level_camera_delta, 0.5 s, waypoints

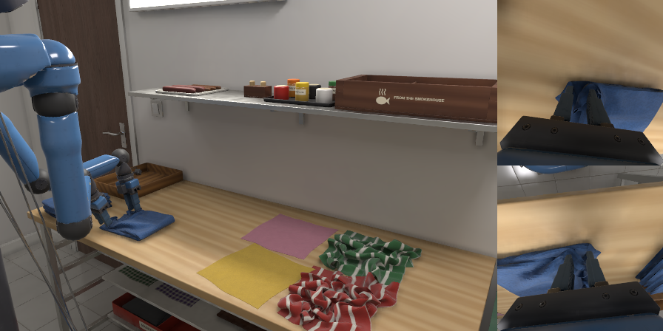R -586 688 1467, 18 93 32, -86 0 51, 26. L -507 688 1605, 17 98 -6, 84 -18 -51, 28. Base. Camera 724, -1 30 95, 100 2 0

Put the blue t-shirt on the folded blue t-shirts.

R466501522504499509503 L466502520504500510500 B500500500
